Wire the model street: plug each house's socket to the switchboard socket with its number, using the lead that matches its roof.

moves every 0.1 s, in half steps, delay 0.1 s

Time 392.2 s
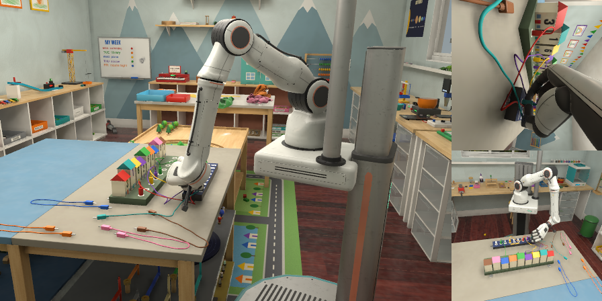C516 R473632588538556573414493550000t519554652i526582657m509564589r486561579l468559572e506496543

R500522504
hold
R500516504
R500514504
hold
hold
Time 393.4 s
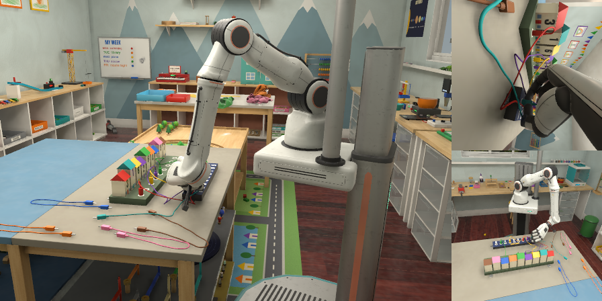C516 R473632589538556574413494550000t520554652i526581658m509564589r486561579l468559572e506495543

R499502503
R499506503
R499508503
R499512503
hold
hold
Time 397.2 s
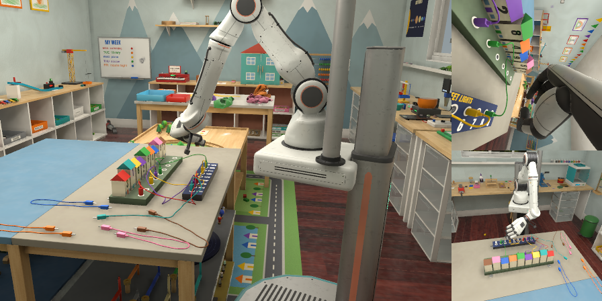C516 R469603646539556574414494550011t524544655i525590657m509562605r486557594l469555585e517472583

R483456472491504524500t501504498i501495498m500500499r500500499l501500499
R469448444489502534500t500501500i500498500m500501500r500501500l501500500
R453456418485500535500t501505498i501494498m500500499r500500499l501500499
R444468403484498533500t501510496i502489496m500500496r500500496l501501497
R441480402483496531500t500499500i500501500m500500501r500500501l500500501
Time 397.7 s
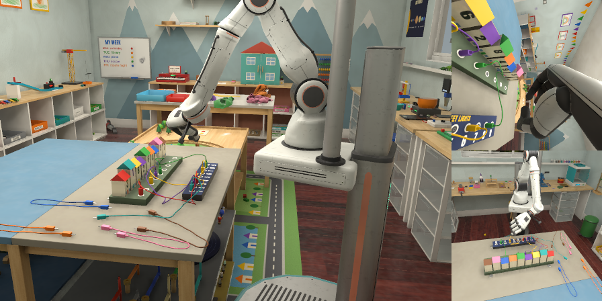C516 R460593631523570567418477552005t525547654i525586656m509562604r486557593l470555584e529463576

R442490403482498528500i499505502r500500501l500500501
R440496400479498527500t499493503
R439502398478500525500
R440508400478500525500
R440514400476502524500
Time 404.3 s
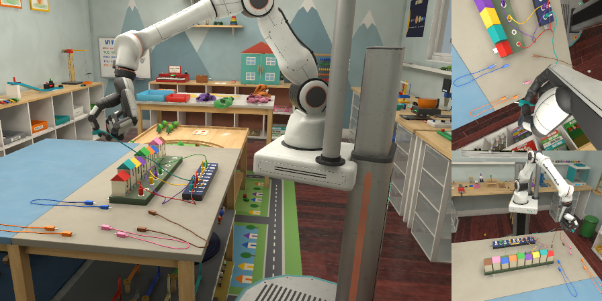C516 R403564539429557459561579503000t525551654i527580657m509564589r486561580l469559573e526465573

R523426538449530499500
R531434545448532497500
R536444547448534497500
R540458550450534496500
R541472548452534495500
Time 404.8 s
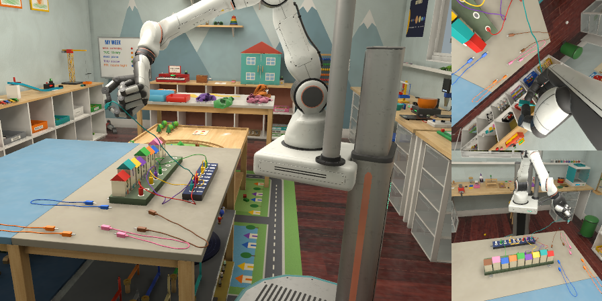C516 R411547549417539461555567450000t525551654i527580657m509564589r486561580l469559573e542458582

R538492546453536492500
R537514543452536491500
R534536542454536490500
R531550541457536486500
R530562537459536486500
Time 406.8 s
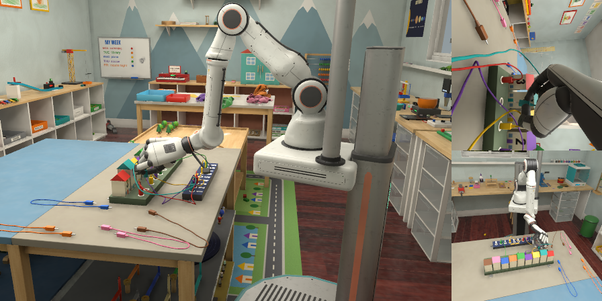C516 R426622592439563548427478435000t525551654i527580657m509564589r486561580l469559573e505484586

R497522497
hold
Rt501509496i501490495
R496500502500500500500t500506498i500494497m500500499r499501499l500500499
Rt500505499i500495498
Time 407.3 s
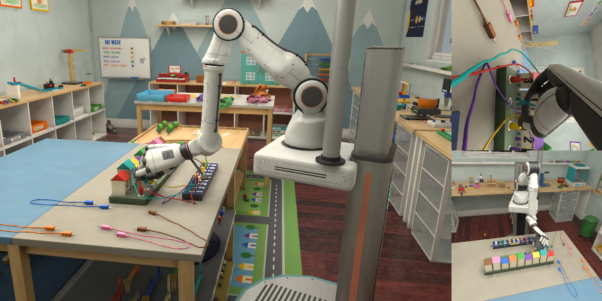C516 R426625591441563550425480437000t525551654i526580657m509564589r486561580l469559572e504485584

hold
R499502503t500505498
Ri501494497
R499504503
R497508503
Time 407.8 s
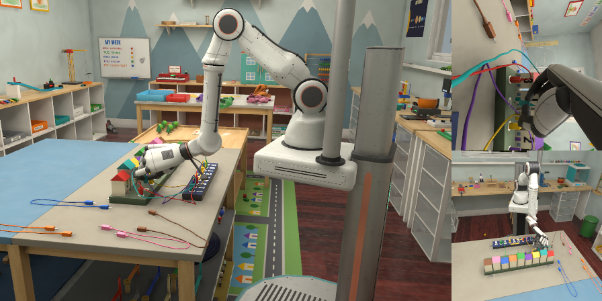C516 R426625591441563550425480437000t524551655i526580657m509564588r485561579l468559572e504486584

R497512503499500503500
R497512503
R499512503
R499510503
R501508502
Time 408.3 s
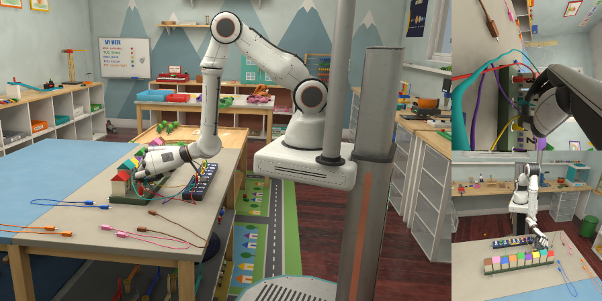C516 R425627591440563550425479437000t524551655i526580657m509564588r485561579l468559572e502488584

R503506501
R504508500t501507498i501493497m500500501l501500501
R505508498t501508497i501492496
R505508496t502509496i502491495
R505508496t502510496i502490495
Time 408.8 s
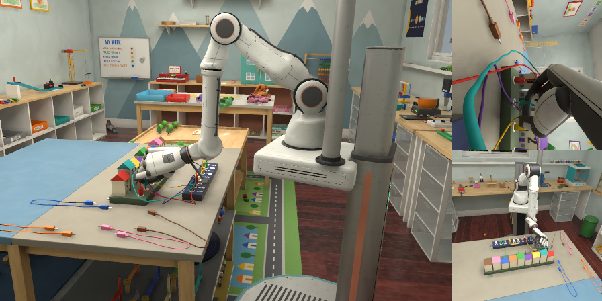C516 R426628590440563550425478437000t523551654i526580657m509564589r485561579l469559572e501489583

R504508498t503511495i502489494
R503508501i502488494
R501510502
hold
hold
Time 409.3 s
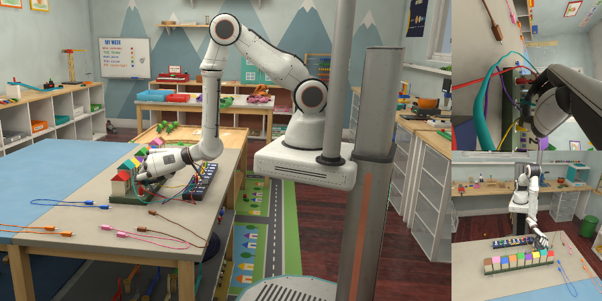C516 R427629590440563550425478437000t523551654i526580657m509564589r485561579l469559572e501490583

R501504502
hold
hold
hold
hold
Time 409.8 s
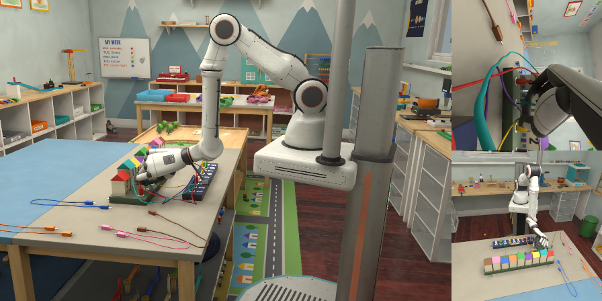C516 R427629590440563549425478437000t524551654i526580657m509564589r485561579l469559572e501489583

R499500503
R499496503
R499496503t502510496i502490495
Rt501506498i501493497m500501499
Rt501505498i501494497
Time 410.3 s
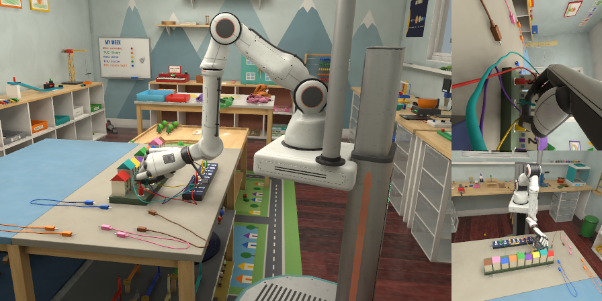C516 R427628590440563550425479437000t524551654i526580657m509564589r485561579l469559572e501489583

hold
hold
R495502504498500501500m500499501
R492502506497500503500
R492502508495500504500
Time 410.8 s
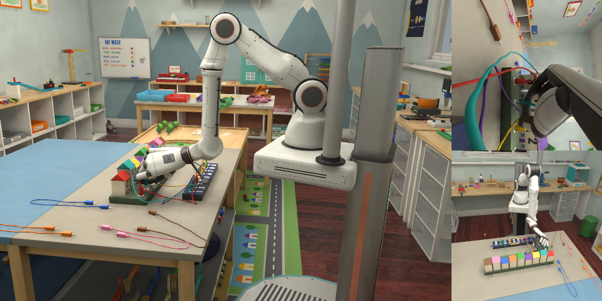C516 R426628590439563549426477437000t524551654i526580657m509564589r485561579l469559572e501489584

R494504507495500504500
R496506506
R499508503
R501508502
R503508501
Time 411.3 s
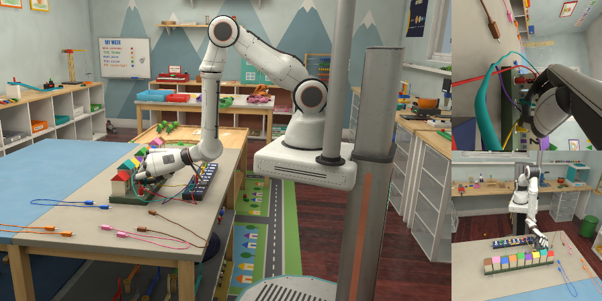C516 R426629591438562548426475437000t524551654i526580657m509564589r485561579l469559572e500491585

R503508501t501507498i501493497
R502508499t502508497i502492496
R502508499t502509497i502491496
R503510501t502510496i502490495
Rt503511496i502489495
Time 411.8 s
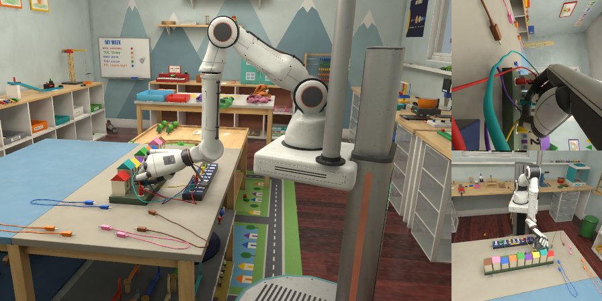C516 R426629590438562548426474438000t523551654i526580657m509564589r485561579l469559572e499492584

R499510503t503511495i502488494
hold
R500508504
hold
hold
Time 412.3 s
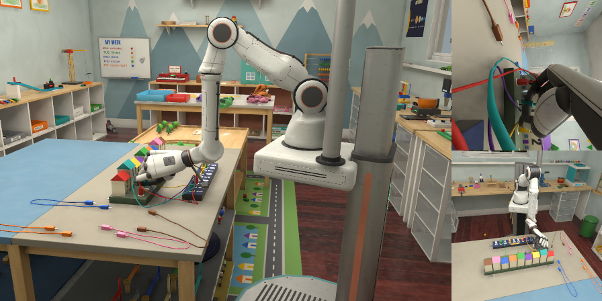C516 R426630590438562548426474438000t524552654i526580657m509564589r485561579l469559572e499492584

hold
hold
hold
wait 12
R500506504
R500508504
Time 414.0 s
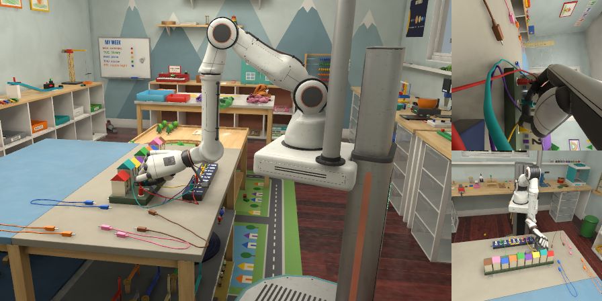C516 R426630590438562548426474438000t524552654i526580657m509564589r485561579l469559572e499492584

hold
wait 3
R499506503
hold
hold
R500500504
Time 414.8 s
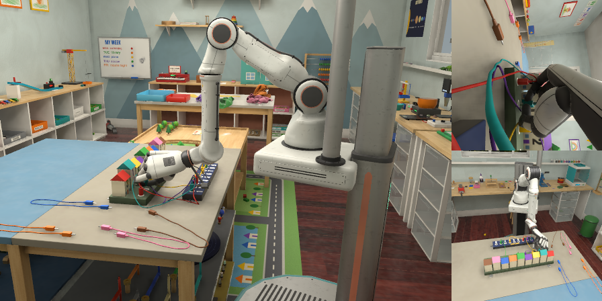C516 R426630590438562548426474438000t524552654i526580657m509564589r485561579l469559572e499493584

R500496504
Ri502489494
Rt501507497i501492496m500501499
Rt501505498i501494497
hold
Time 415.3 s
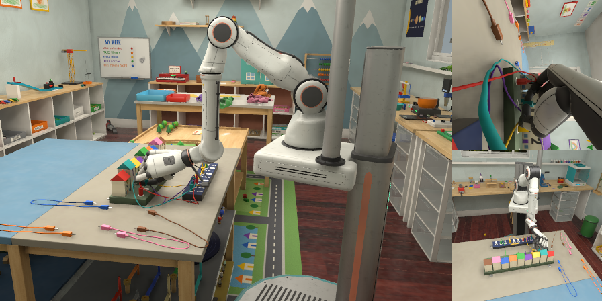C516 R426630590438562548426475438000t524551654i526580657m509564589r485561579l469559572e499492584

hold
R501500502
R502498499501504497500
R501496497502506495500
R501498497504504494500t501506498m500499501
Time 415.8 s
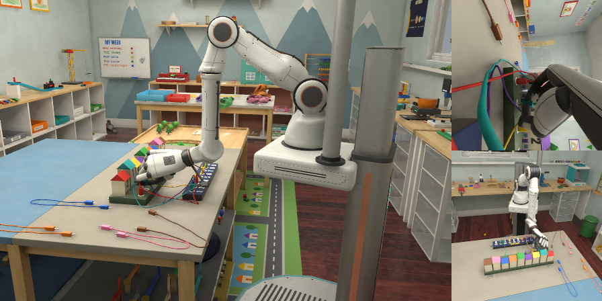C516 R426629590440563549425476439000t524551654i526580657m509565588r485561579l469559572e500490582

R504500498504504494500t501505498
R504500498505504496500
R501502497503504497500
R501504502501502497500
R502504504501500497500
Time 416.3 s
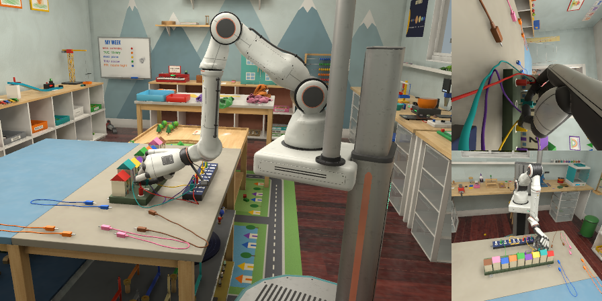C516 R427629589444564553422481441000t524551654i526580657m509564589r485561579l469559572e501488579

R504504505
R503504503
R502506504
Rt501507498i501493497
Rt501508497i501492496
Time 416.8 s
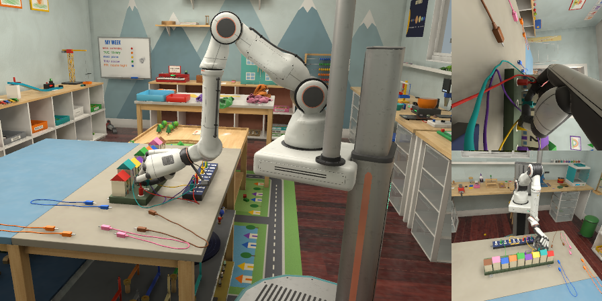C516 R428629589445564553422482440000t524551654i526580657m509564589r485561579l469559572e501488579

Rt501509497i501491496
Rt502510496i502490495
Rt502511495i502488494
hold
Rt502511495
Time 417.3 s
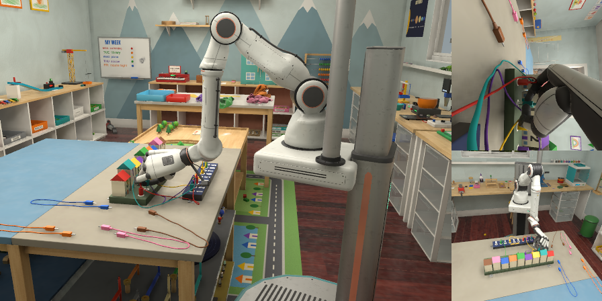C516 R428629589445564553422482441000t524551654i526580657m509564589r485561579l469559572e501488579

hold
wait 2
R499502503498498496500
R500500504498496495500
R500498504496496495500
R499498503496496495500t502508497i502491496
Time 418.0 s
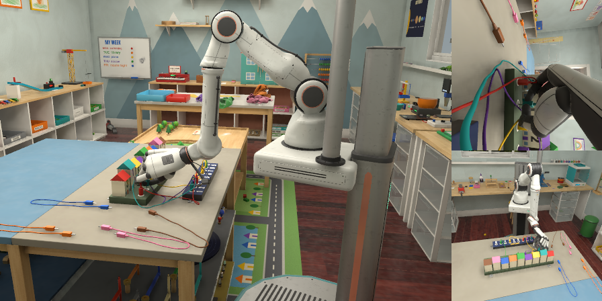C516 R428629589446566551422483439000t524551654i526580657m509564589r485561579l469559572e503487581

R499500503495496494500t501505498i501494497m500501499
R497502503495496494500
R497502503494498496500
R499502503494498496500
R501504502
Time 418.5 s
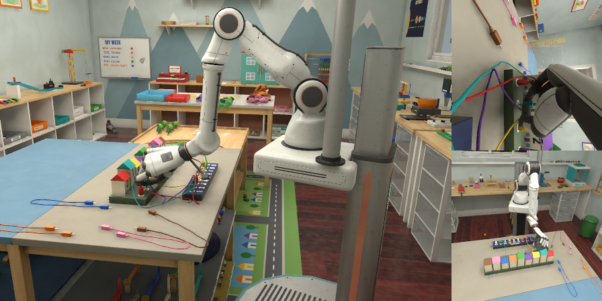C516 R428630589447571547423484438000t524551655i526580657m509565588r485561579l469559572e505485583

R499506503
R498508501
R499508503t501506498m500499501
R498508505t501507497i501492496
Rt502508497i502491496
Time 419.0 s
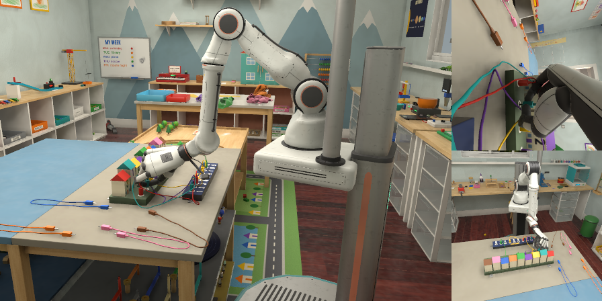C516 R428631589447572546423484438000t524551655i526580657m509564589r485561579l469559572e504485584

R497506508t502509496i502490495
R497506508t502511496i502489495
R498508505t502512495i502488494
hold
R498508505
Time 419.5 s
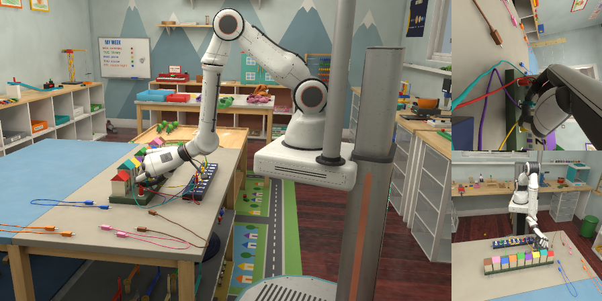C516 R428631589448572546423484438000t524551654i526580657m509564589r485561579l469559572e504486584

hold
hold
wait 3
R496506506
R495508504
hold
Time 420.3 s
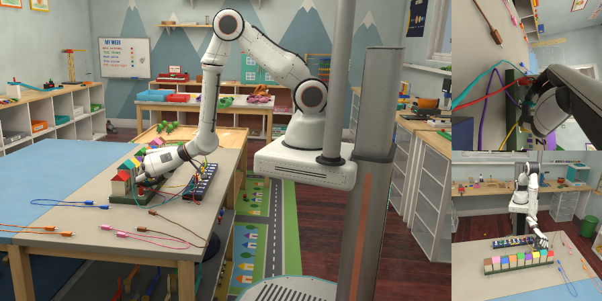C516 R427631589448572546423484438000t524551654i526580657m509564589r485561579l469559572e503486584

R498508505
R498508505
hold
R499508503
hold
